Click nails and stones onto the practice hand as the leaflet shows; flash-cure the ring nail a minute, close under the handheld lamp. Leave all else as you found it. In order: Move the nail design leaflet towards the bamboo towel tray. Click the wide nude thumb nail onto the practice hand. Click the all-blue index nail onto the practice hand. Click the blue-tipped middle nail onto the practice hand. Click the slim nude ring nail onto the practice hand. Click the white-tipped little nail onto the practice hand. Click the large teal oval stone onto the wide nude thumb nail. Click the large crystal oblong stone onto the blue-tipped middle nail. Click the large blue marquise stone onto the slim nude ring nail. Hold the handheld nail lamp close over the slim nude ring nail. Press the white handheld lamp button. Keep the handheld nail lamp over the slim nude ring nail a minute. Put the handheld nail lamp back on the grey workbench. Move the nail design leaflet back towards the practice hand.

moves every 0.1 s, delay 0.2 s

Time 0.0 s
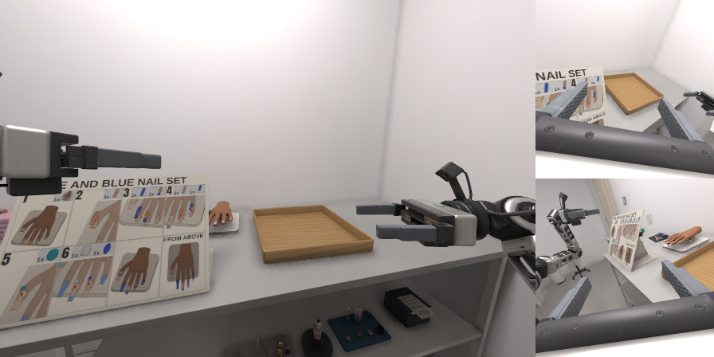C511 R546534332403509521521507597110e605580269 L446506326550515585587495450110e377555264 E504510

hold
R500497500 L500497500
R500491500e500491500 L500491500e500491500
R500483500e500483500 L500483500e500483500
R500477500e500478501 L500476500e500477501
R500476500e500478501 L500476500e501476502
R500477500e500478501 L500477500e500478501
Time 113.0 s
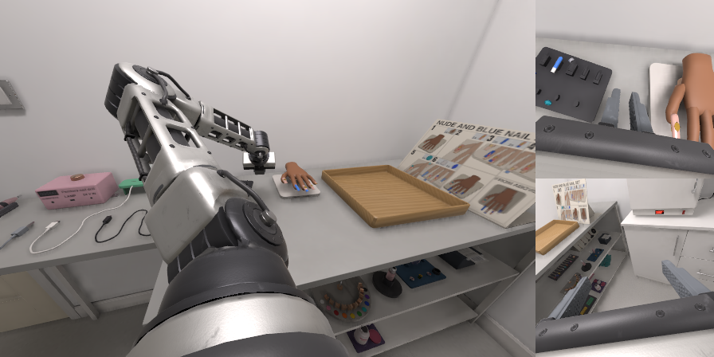C527 R600540175564542564571500430110e529571110 L486578418499572569600499503016e444505332 E578527

L455509516506503500500
L454509516507503500500
L458511515506503500500
L464515513505503500500
L476514508504502500500
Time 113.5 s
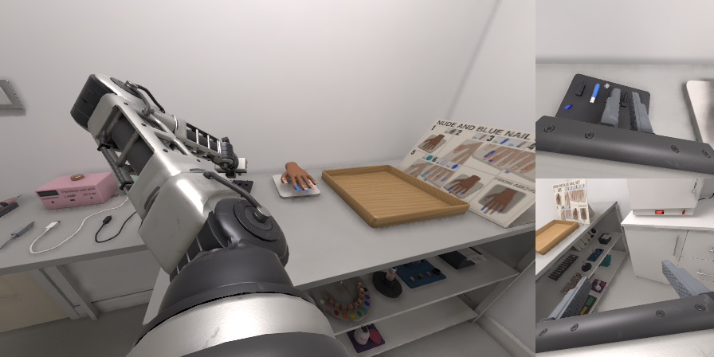C527 R600540175564542564571500430110e529571110 L461583427503563577600499496016e435512327 E578527

L490507503502501500500
hold
hold
hold
hold
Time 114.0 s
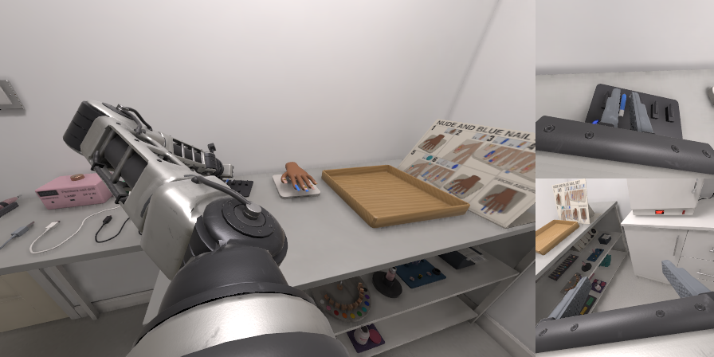C527 R600540175564542564571500430110e529571110 L453587430506560580600500493016e433517326 E578527

L501506501
L502511502500501500500
L501511502
L500508501
L500504500
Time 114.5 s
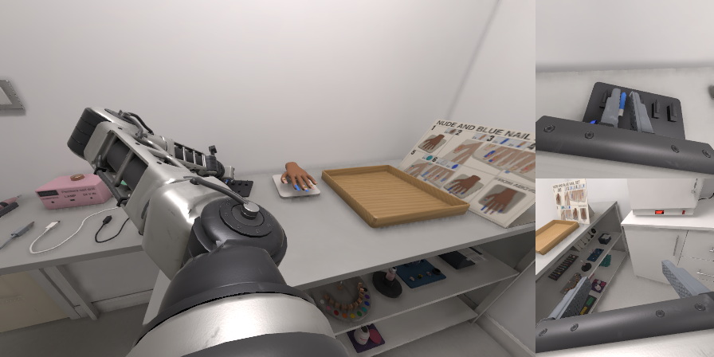C527 R600540175564542564571500430110e529571110 L453591430507560580600500492016e432521327 E578527

hold
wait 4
L499500499
hold
hold
hold
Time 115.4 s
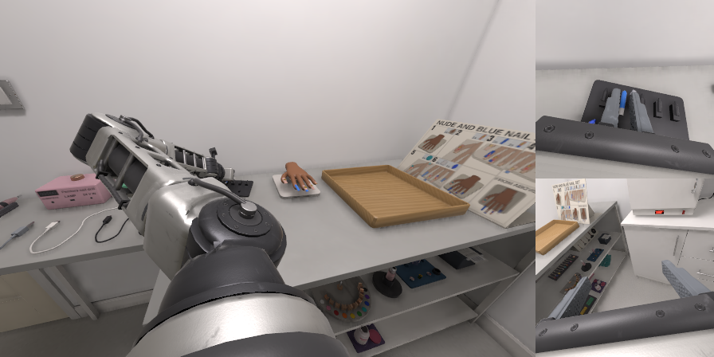C527 R600540175564542564571500430110e529571110 L453592430506560580600500492016e432522327 E578527

L500500500500500500494
hold
L500500500500500500497
hold
L500500500500500500497
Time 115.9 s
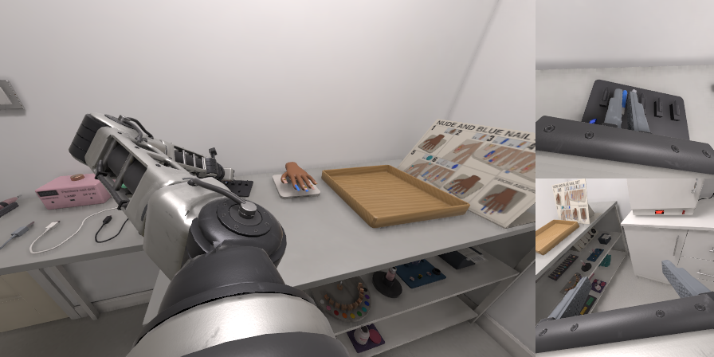C527 R600540175564542564571500430110e529571110 L453592430506560580600500492007e432522327 E578527

hold
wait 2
L502489500
L507478498
L522479492500499500500e503484497
L538486487500497500500e500495498
